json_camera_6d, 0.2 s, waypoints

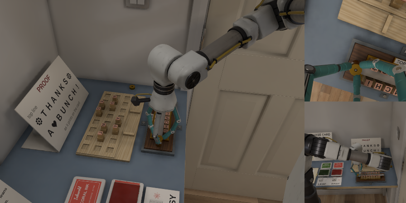R 24 122 851, -4 77 63, 31 -59 74, 19, tips 0 -14 198, 15 8 199, -12 11 199. Base. Camera 691, 5 -77 -64
{"arm": {"position": [0.024, 0.122, 0.851], "rotation": [-0.951, -0.226, 0.210, 0.306, -0.594, 0.745], "gripper": 0.019, "thumb": [0.000, -0.014, 0.198], "index": [0.015, 0.008, 0.199], "middle": [-0.012, 0.011, 0.199]}, "base": [0.000, 0.000, 0.000]}

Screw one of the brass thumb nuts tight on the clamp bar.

{"arm": {"position": [0.023, 0.121, 0.850], "rotation": [-0.910, -0.292, 0.293, 0.411, -0.563, 0.717], "gripper": 0.004, "thumb": [0.000, 0.004, 0.191], "index": [-0.017, 0.004, 0.187], "middle": [0.007, -0.013, 0.188]}, "base": [0.000, 0.000, 0.000]}
